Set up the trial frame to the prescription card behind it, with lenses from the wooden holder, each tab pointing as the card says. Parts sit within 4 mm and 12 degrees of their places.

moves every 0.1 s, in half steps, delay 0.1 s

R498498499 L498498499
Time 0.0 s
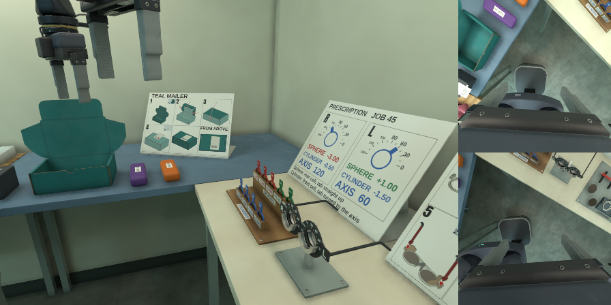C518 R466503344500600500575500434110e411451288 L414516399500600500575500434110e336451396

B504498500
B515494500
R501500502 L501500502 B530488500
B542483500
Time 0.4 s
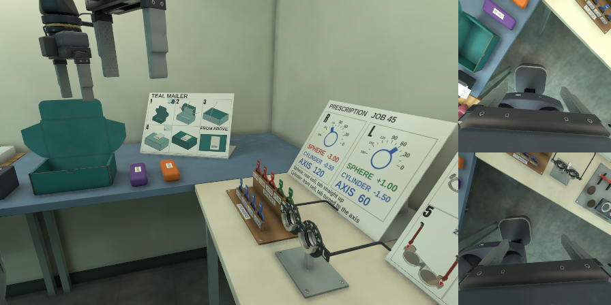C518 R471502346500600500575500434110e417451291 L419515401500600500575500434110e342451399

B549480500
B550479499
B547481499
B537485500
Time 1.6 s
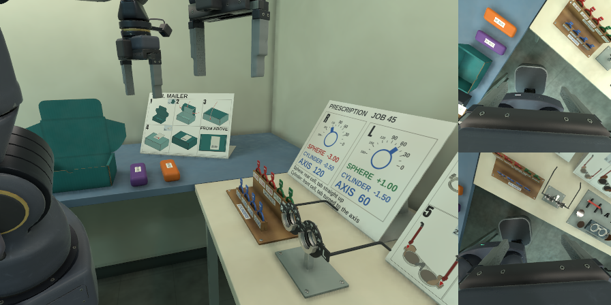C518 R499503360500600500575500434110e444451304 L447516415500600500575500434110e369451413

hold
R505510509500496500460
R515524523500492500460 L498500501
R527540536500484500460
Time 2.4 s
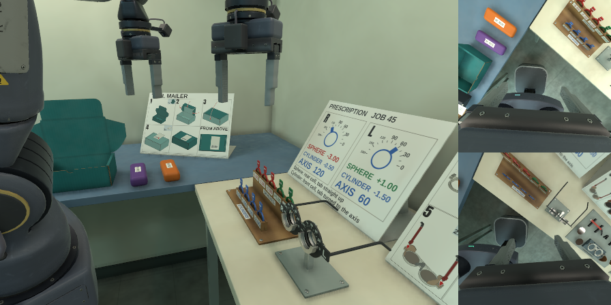C518 R508517372499600499587500451075e456453312 L447516415500600500575500434110e369451413

R542562556501462498460
R541560555502462499467
R541562555502462499500
R541560553501464498500
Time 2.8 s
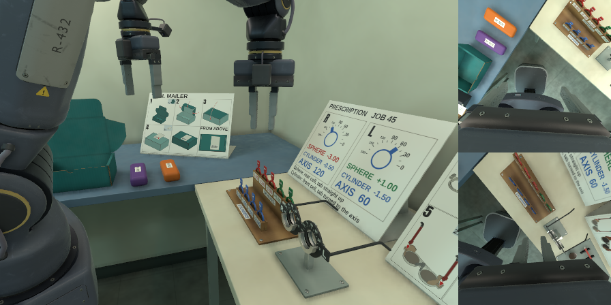C518 R519533386499600500598501481020e474460324 L447516415500600500575500434110e369451412

R539562553499462498500
R541566553499462498500
R541574553502464499500
R535582548502466499500
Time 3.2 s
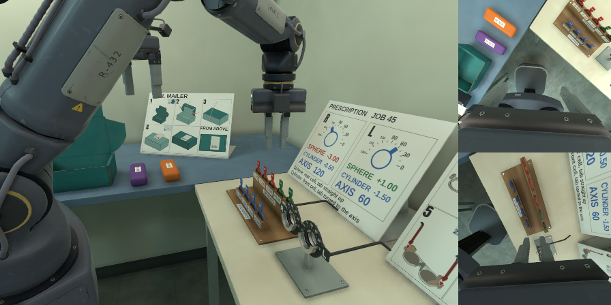C518 R527546397500600499600500506020e483467332 L447516415500600500575500434110e369451412

R528586538501470498500
R517576522501478498500
R507564508500486500500e527536513
R501548502e521528506
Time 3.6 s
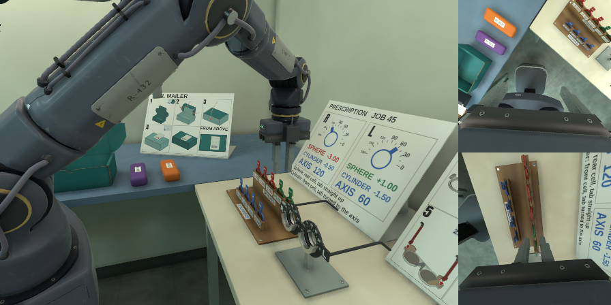C518 R532564404500600500597500526020e492478341 L447516415500600500575500434110e369451412

R498532501
R498514501501500498500
hold
hold
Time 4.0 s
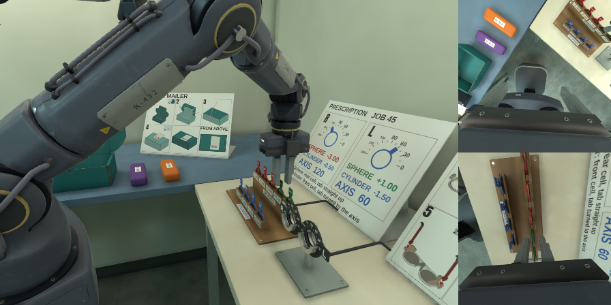C518 R533570404500600500596500528020e495482342 L447516415500600500575500434110e369451412

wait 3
R496496499
hold
hold
R496498499
hold
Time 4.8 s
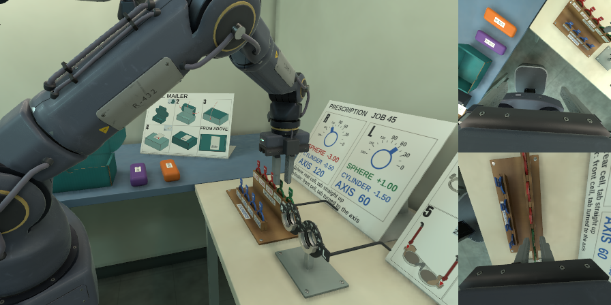C518 R532570404500600500596500527020e495482342 L447516415500600500575500434110e369451412

hold
R496498499
R493498498500500500480
hold
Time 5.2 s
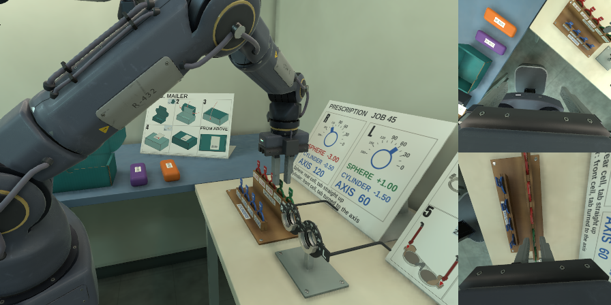C518 R532570404500600500596500527020e494481341 L447516415500600500575500434110e369451412

hold
R498498499
hold
hold
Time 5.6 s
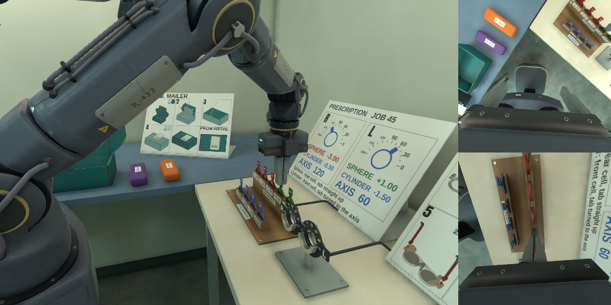C518 R532570404500600500596500527002e494481341 L447516415500600500575500434110e369451412

R498496499
R498482501
R498464499
R497438497
R497420490
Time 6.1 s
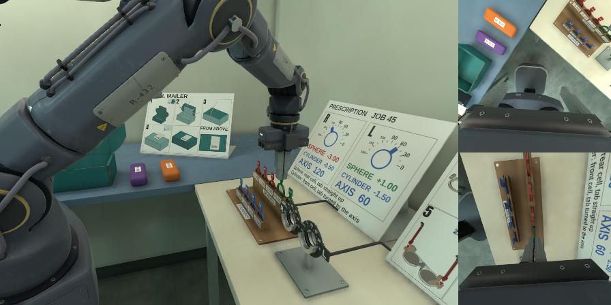C518 R532565403500600500596500527002e493480340 L447516415500600500575500434110e369451412

R499416469
R500426444
R503448418
R504468401
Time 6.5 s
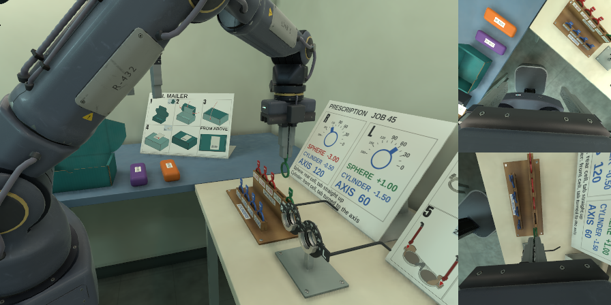C518 R533547392500600500596499527002e486470330 L447516415500600500575500434110e369451412

R505488396
R504496393
R503498391
R504496393
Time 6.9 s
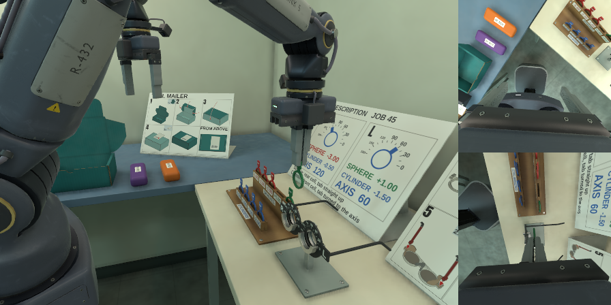C518 R534546372500600500596500527002e481466321 L447516415500600500575500434110e369451412

R504498401498500501500
R503502418
R501506439
R499506463
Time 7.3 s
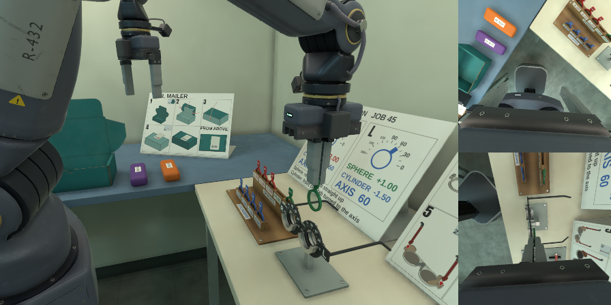C518 R536547351500600500596500527002e473462312 L447516415500600500575500434110e369451413

R499504482
hold
hold
hold
R496508501
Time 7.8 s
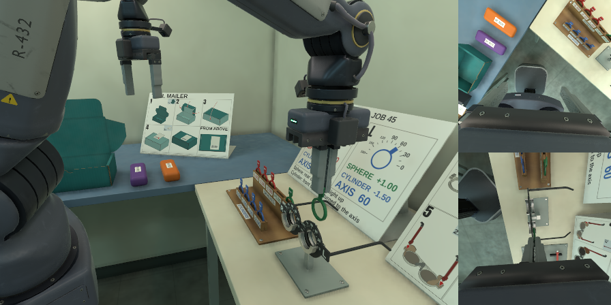C518 R536547348500600500596500527002e473461311 L447516415500600500575500434110e369451413

R496522499
R498536499
R498542499
R498538501
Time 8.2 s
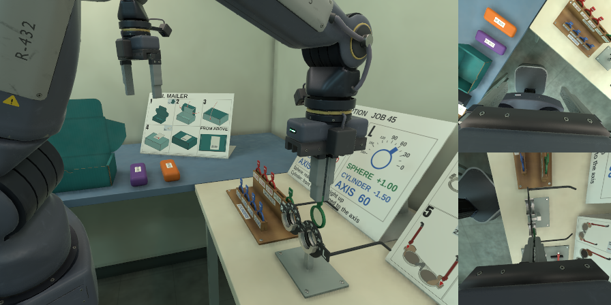C518 R536552348500600500596501527002e474462311 L447516415500600500575500434110e369451413

R498530501
R496522499
R498516499
R498510501
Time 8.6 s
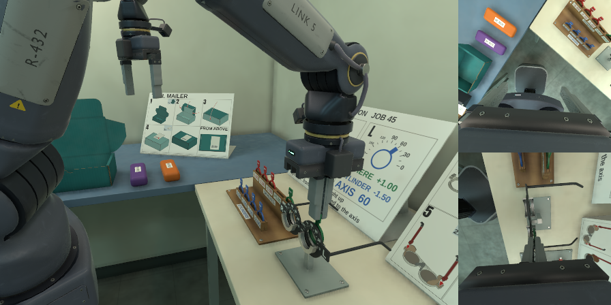C518 R536560348500600500596500527002e477464312 L447516415500600500575500434110e369451413

R498508501
hold
hold
R498500499500500500510
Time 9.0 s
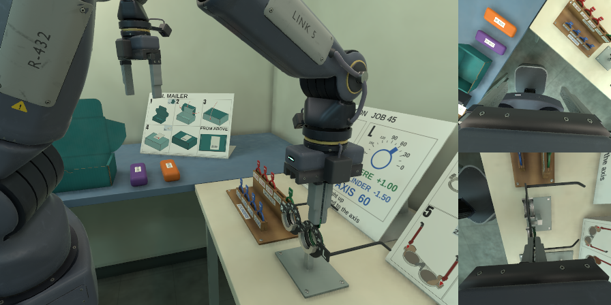C518 R536562348500600500596500527002e478465312 L447516415500600500575500434110e369451413

R498500499500500500508
hold
hold
R496494501
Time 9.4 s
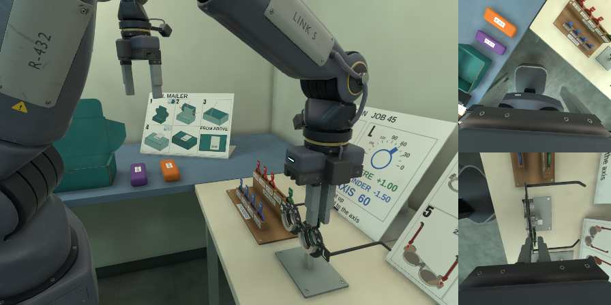C518 R536562348500600500596500527011e478465312 L447516415500600500575500434110e369451413

R496482501
R495470506
R493468527
R491476553500500500510e509504508
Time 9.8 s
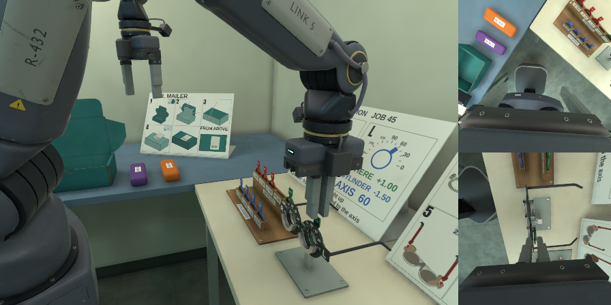C518 R536558349500600500596500527010e477464312 L447516415500600500575500434110e369451413

R488486579
R485494596
R482498608
R480498610
